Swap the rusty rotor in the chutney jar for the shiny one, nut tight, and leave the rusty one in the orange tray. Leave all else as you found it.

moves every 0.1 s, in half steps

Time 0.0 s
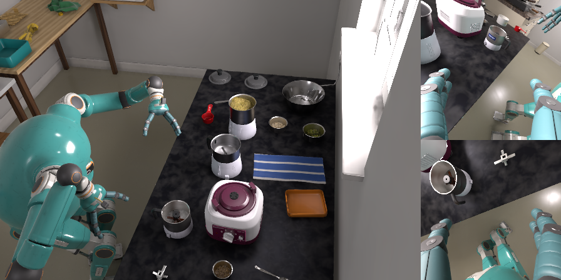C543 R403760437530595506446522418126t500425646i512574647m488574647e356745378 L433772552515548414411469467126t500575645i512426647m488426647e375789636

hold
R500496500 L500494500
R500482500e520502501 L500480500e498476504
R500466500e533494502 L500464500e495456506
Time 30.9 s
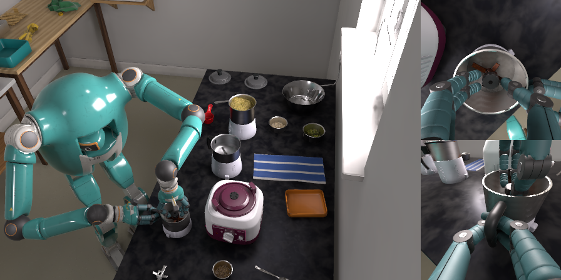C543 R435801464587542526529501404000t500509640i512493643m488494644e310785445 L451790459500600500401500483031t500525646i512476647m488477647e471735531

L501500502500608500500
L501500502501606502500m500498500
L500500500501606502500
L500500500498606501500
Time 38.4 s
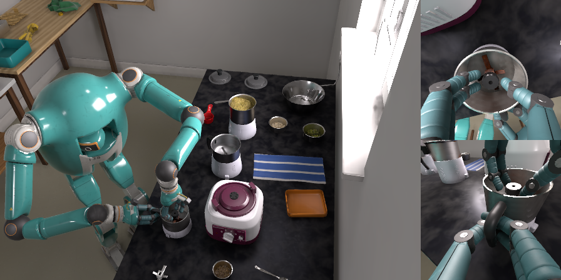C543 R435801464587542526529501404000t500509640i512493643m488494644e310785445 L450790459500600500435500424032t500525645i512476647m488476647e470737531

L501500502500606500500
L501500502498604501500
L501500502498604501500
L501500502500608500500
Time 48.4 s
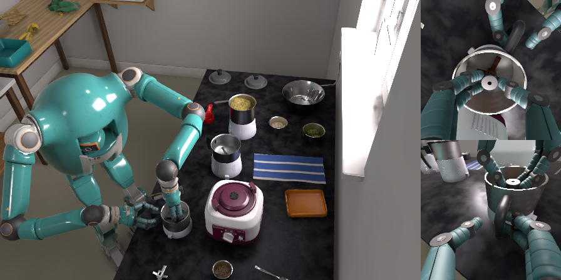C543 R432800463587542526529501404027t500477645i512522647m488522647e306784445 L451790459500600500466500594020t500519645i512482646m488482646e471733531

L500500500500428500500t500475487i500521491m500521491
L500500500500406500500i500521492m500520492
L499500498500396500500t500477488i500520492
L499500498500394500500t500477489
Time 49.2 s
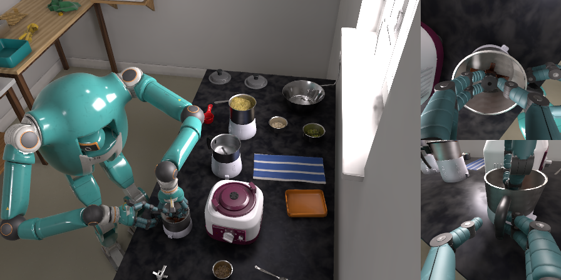C543 R432800463587542526529501404027t500477645i512522647m488522647e306784445 L451791458500600500402500480017t500517644i512483646m488483646e470736530

L500500500500394500500i500519493m500519493
L502500499500394500500
L502500499500394500500
L502500499500394500500t500478490
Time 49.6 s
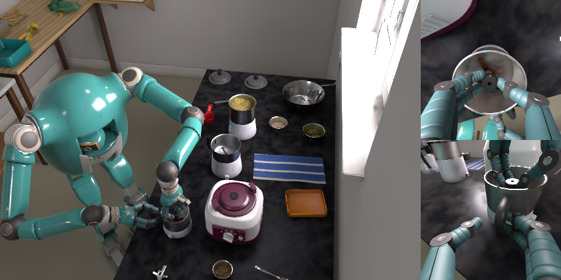C543 R432801463587542526529501404027t500477645i512522647m488522647e306784445 L451791458500600500445500416017t500517644i512483646m488483646e470737531

L502500499502394499500
L500500500502394499500t500479490i500518493m500518493
L500500500499394498500
L500500500499396498500t500480491m500517494
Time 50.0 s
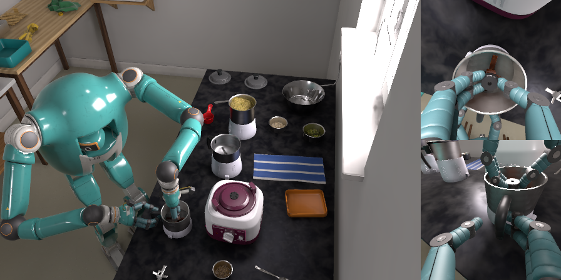C543 R432801463587542526529501404027t500477645i512522647m488522647e306784445 L451790458500600500521500402018t500518644i512483646m488483646e470739530

L503500501500394500500i500517494
L503502501500394500500e497518499
L501502502500394500500
L500502500500394500500
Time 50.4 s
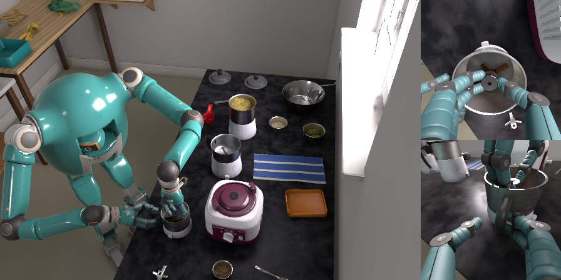C543 R432801463587542526529501404027t500477645i512522647m488522647e306784445 L452790458500600500584500446018t500517644i512483646m488483646e469742531

L500502500502394499500t500481492i500516494m500516494
L499502503502394499500
L499502503499396498500
L501502502500394500500t500482492m500515494
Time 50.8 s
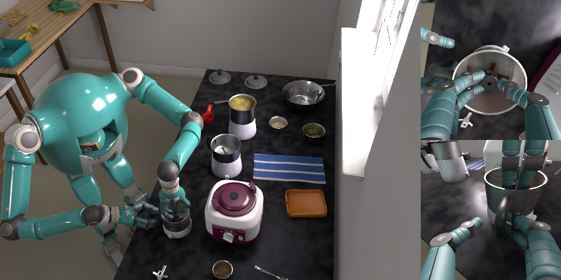C543 R432800463587542526529501404027t500477645i512522647m488522647e306784445 L452790459500600500598500522018t500518644i512483646m488483646e469744531

L500502500502394499500
L500502500502402499500
L498498501500438500500
L500496500
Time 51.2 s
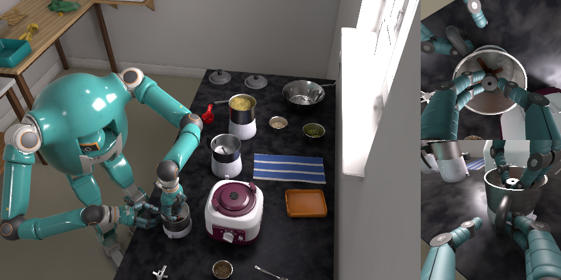C543 R432800463587542526529501404027t500477645i512522647m488522647e306784445 L451790459500600500564500577018t500518644i512483646m488483646e468746531

L500496500500496500500
L500496500
hold
hold
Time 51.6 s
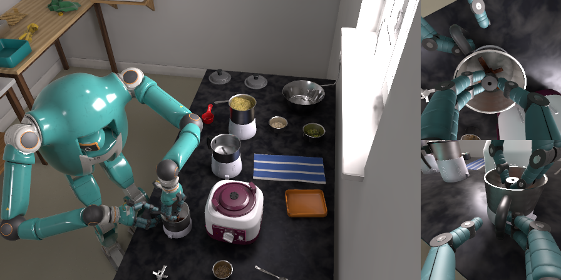C543 R432800463587542526529501404027t500477645i512522647m488522647e306784445 L451790459500600500562500578018t500518644i512483646m488483646e468746531

R492500488 L500480500
R481500476 L500458500
R466498475 L504436502499500498500
R455492480498500501500 L511424509493500497500
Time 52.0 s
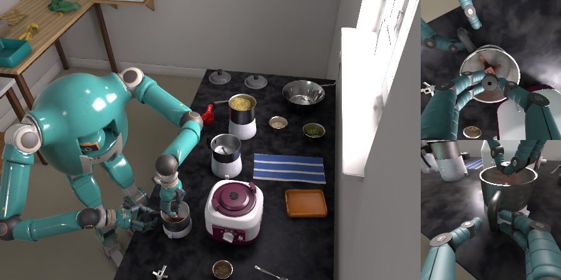C543 R428800459587542526529501404027t500477645i512522647m488522647e302781443 L452781459500600499562500578018t500518644i512483646m488483646e469742530

R458468485495500511500 L532428529481500494500
R473440492494500523500 L553442549469500487500
R493414497493500536500 L567454563461500485500
R513404501491502547500 L571462565458500485500
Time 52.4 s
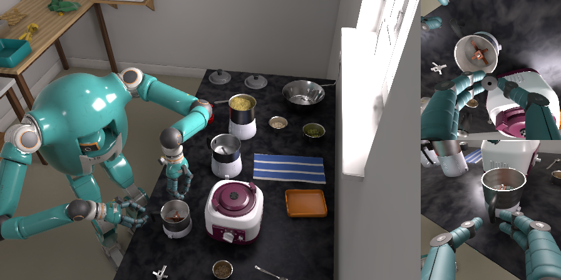C543 R421788457579556524528501404027t500477645i512522647m488522647e302771435 L462768468508597478563512577018t500518644i512483646m488483646e480739546

R537424501491508554500 L569466562460500484500
R558450499492514559500 L564468558463500484500
R573466501492518563500 L563470557464500486500
R584476503492522563500 L564468558462500487500
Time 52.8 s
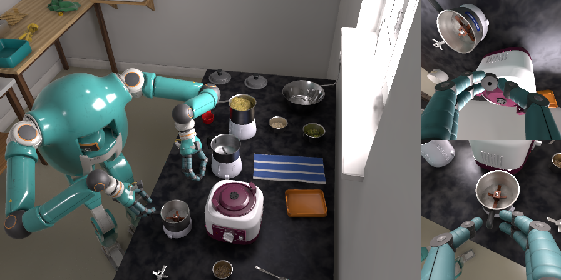C543 R432776457550585514517506402027t500477645i512522647m488522647e336753428 L476760480519585451565526571018t500518644i512483646m488483646e487740574

R584484503490522560500 L563468557464500486500e500486638
R573492504489520551500 L554474548468500485500
R564498502487520545500 L547476541470500489500
R554508502488518539500e602436571 L543478538474500491500
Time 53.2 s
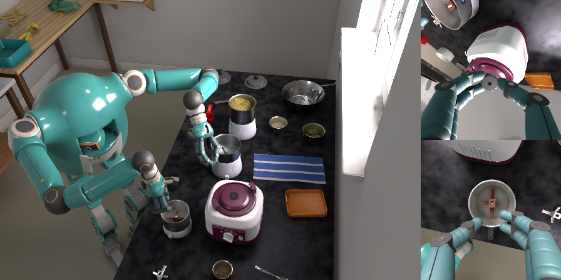C543 R447774458513599503500503400027t500477645i512522647m488522647e369737440 L489754491527568432568536563018t500518644i512483646m488483646e485737601

R539522500491512526500 L538480535477500491500
R522530497495508513500 L527486525483502492500
R508520497 L512492511
L504498502497500499500
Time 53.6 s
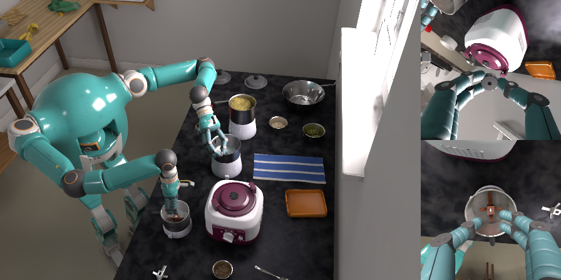C543 R452779458499600498493498400027t500477645i512522647m488522647e379732449 L495750496530558424571540558018t500518644i512483646m488483646e481733614

hold
hold
hold
R499524498t500502500i500498500m500497500
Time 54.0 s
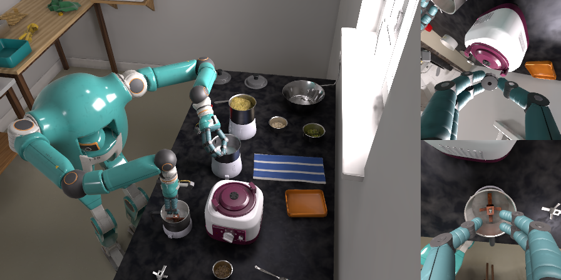C543 R452779458500600498493498400027t500477645i512522647m488522647e379732448 L495750496530557424570541558018t500518644i512483646m488483646e481733614

R497546499500502500500t500503499m500497499
R496556501t500511497i500492498m500491498
R498554501500502500500t500503499i500497499m500497499
R500544500t500508497i500493498m500493498
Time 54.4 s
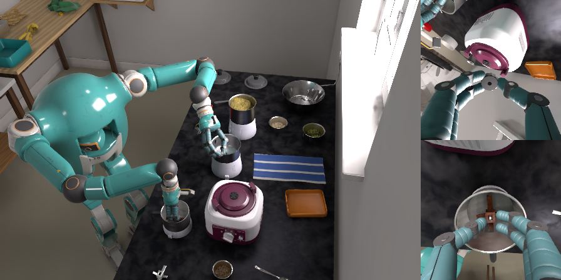C543 R452791458500600498492498400015t500484644i512517645m488516645e378738448 L495750496530558424570541558018t500518644i512483646m488483646e481734614

R500530500t500495502i500502501m500503501
R500516500t500495502
Rt500494503m500505502
Rt500497501
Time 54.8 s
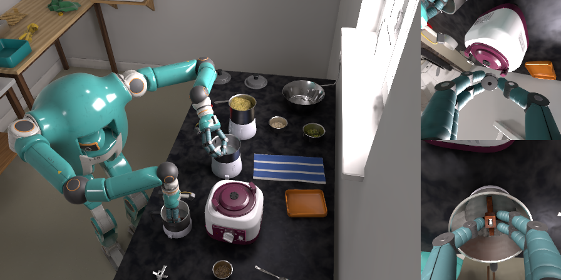C543 R452794458500600498492498400019t500482645i512518646m488518647e378740449 L495750496530558424570541558018t500518644i512483646m488483646e481734614

Ri500502501m500501500
Rt500503501i500497501m500496500
Rt500504500i500496500m500495500
Rt500505500i500494500m500495500
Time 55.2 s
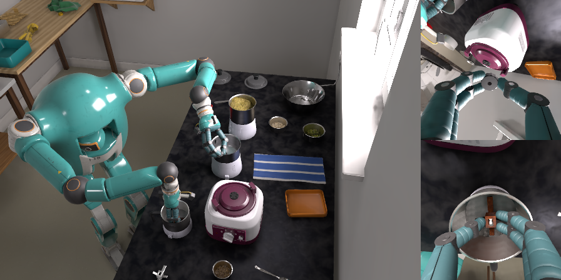C543 R452794458500600498492498400015t500483646i512516647m488516647e378740448 L495750496530558424570541558018t500518644i512483646m488483646e481734614

R499502498t500499500i500494500m500499500
Rt500503499i500497499m500497499
Rt500507498i500496498m500495498
Rt500508497
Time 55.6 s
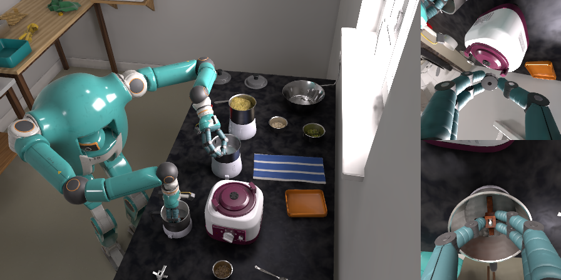C543 R452794458500600498492498400014t500484646i512515647m488515647e378740448 L495750496530558424570541558018t500518644i512483646m488483646e481734614

Rt500508497i500495498m500495498
hold
Ri500494498m500494498
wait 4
R500498500
R500488500
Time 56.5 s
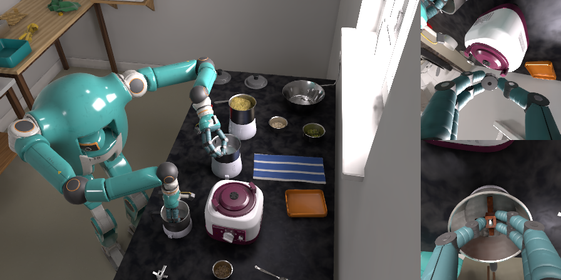C543 R452794458500600498492498400014t500484645i512515647m488515647e378740448 L495751496530558424570541558018t500518644i512483646m488483646e481734614

R500476500
R500470500
R502464499
R502450499
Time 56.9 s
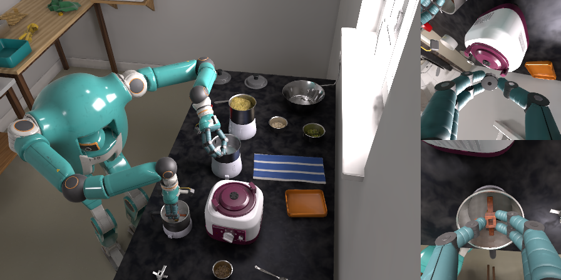C543 R452786458500600498492498400014t500484645i512515647m488515647e378737448 L495750496530558424570541558018t500518644i512483646m488483646e481734614

R499438498
R493426493497502492500
R484420484495504482500
R469420465494504466500
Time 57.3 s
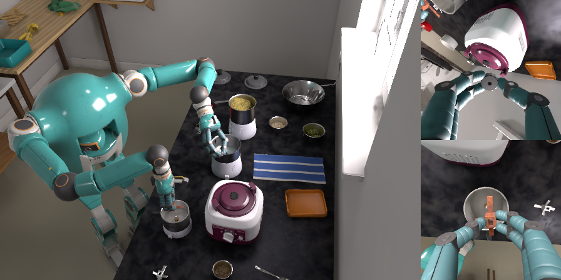C543 R450770455510599495490496401014t500484645i512515647m488515647e375729444 L495750496529557424570541558018t500518644i512483646m488483646e481734614

R457426452493506451500e394504419
R448436441493508440500e368524420
R444442439493508432500
R443450437493508430500
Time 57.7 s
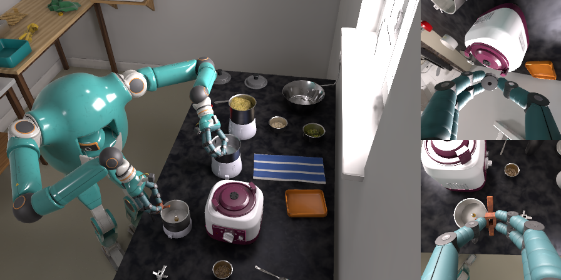C543 R440756442553584487482497402014t500484645i512515647m488515647e347733427 L495750496529557424570541558018t500518644i512483646m488483646e481733614

R444462439493506432500
R455470451493504444500
R469480468497502461500
R486490483498502479500
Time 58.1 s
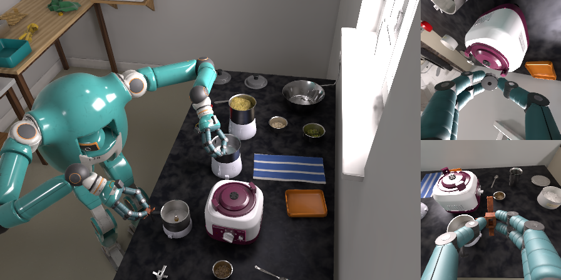C543 R431750432579559482478500402014t500484645i512515647m488515647e319741423 L495750496529557424570541558018t500518644i512483646m488483646e481733614

R496498493
hold
R500502500500500500500
hold
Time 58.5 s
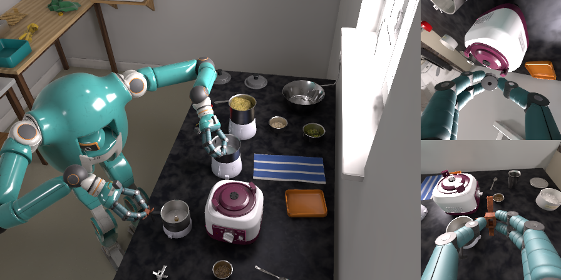C543 R431750431580557482478500403014t500484645i512515647m488515647e317742423 L495750496530558424570541558018t500518644i512483646m488483646e481733614

hold
B501500503
Rt500506498i500493497 B503499510
B505499519
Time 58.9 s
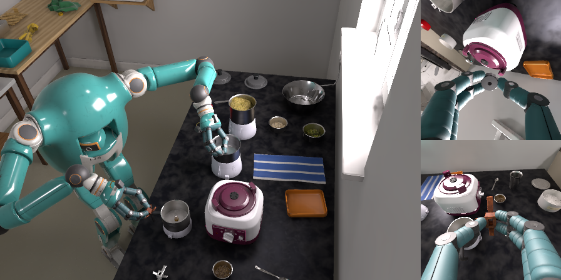C543 R434750432580557483480500402014t500484645i512515647m488515647e319742422 L496750498531557424569541559018t500518644i512483646m488483646e481733615

R502500499 L502500499 B507498527
B509498534
B510497542
B512497549
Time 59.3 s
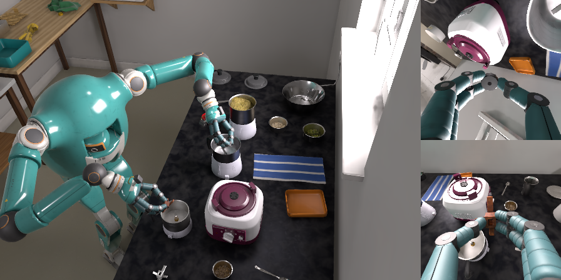C543 R450750439581558492491500400014t500484646i512514647m488515647e335742416 L504750511539558428562541567018t500518644i512483646m488483646e476733624

B514497555
B516496561
B517496567
B518496571
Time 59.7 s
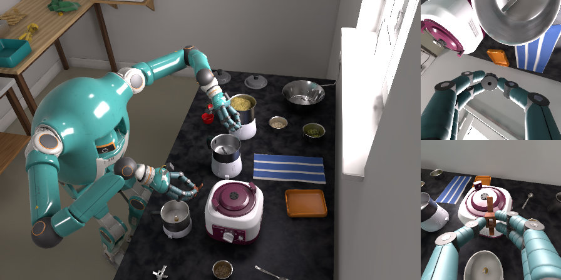C543 R474750454581558508510500400014t500484646i512514647m488515647e364742410 L514750535552558437548541577018t500518644i512483646m488483646e465733640

B519496574
B520496578
B520496580
B520495582
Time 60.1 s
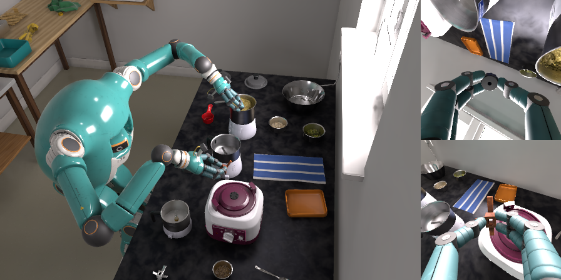C543 R499750479577558527533500406014t500484646i512514647m488515647e402742410 L519750567566558451529541587018t500518644i512483646m488483646e447733658

B521495583
B521496583
B521496582
B521495581
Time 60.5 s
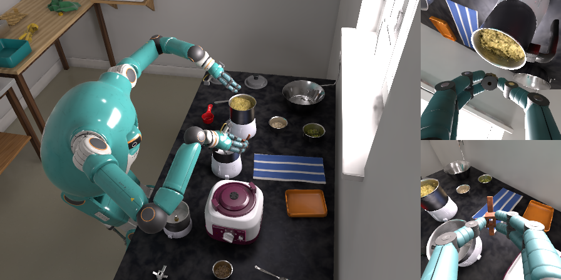C543 R519750511568558546556500417014t500484646i512514647m488515647e442742420 L515750601576557469506541591018t500518644i512483646m488483646e423733671

B520495578
B518496574
B517496570
B517496566
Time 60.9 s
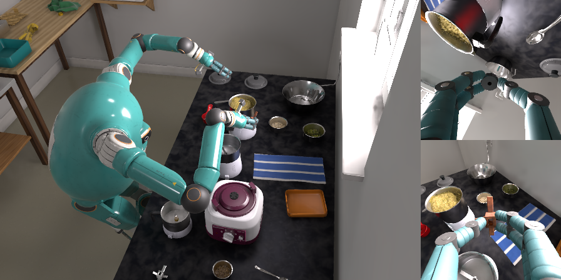C543 R529750542556558559573500431014t500484646i512514647m488515647e475742437 L506750629581557487486541590018t500518644i512483646m488483646e400733677

B516497561
B514497555
B512497547
B510497541
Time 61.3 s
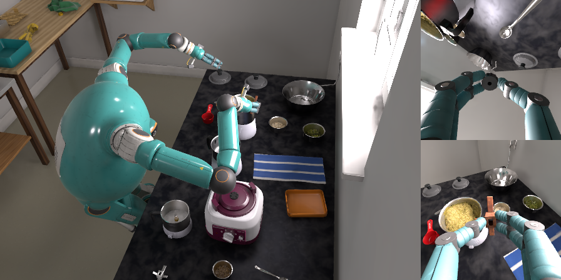C543 R532750566546558568583500444014t500484646i512514647m488515647e497742454 L495750648582557500472541587018t500518644i512483646m488483646e382733678

B508498533
B506498526
B505499518
B503499510
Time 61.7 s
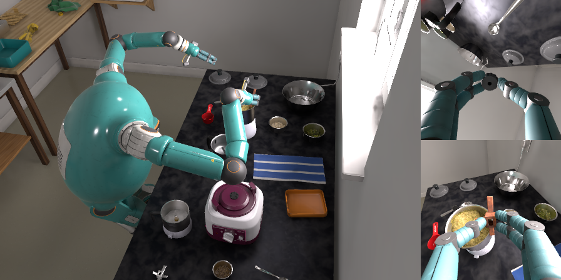C543 R532750576541558571586500450014t500484646i512514647m488515647e506742464 L489750656582558506465541584018t500518644i512483646m488483646e373733678

hold
hold
hold
hold
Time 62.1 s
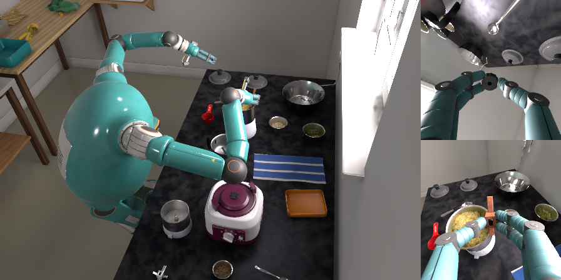C543 R532749576541558571587500450014t500484646i512514647m488515647e507742465 L489750656582558506465541584018t500518644i512483646m488483646e373733678

hold
R507500478495500503500
R512500453487500506500
R520504423481500511500
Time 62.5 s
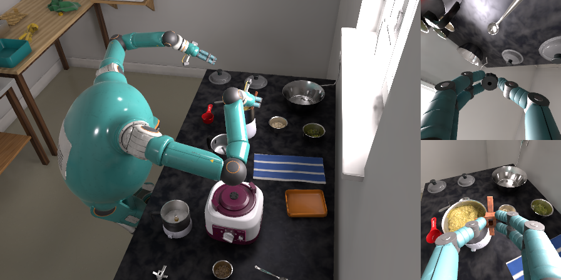C543 R534750569539563567587500450014t500484646i512514647m488515647e506739461 L489750656582558506465541584018t500518644i512483646m488483646e373733678

R527508404477500513500
R530514395473500514500
R528518396473500514500
R531524397475500512500
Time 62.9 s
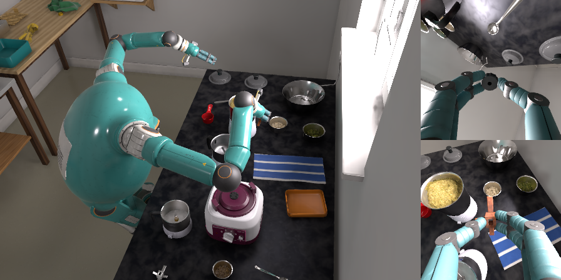C543 R540754546532578554587499450014t500484646i512514647m488515647e501731448 L489750656582557506465541584018t500518644i512483646m488483646e373733678

R532528398475500512500
R531534399476502514500
R530540402477502513500
R530542402476500511500
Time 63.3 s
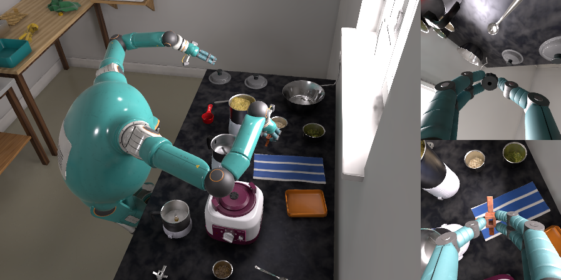C543 R547762524524589539586499450014t500484646i512514647m488515647e495727440 L489750656582558506465541584018t500518644i512483646m488483646e373733678

R532542401476500511500
R532542401476502511500
R531542404476502511500i500495498
R532544405477500513500
